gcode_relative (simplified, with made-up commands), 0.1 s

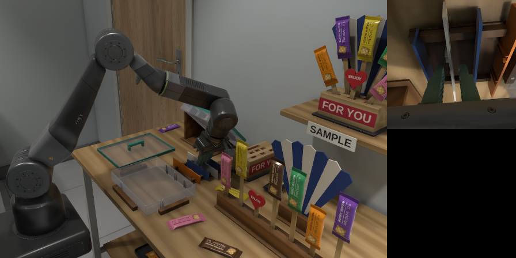R 579 -153 38, 0 43 -90, -100 -1 0, 20. Base. Camera -69 -975 628, 54 74 -41, 81 -59 1

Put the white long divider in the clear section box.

G91 G1 X-0.1 Y0.2 Z-0.7
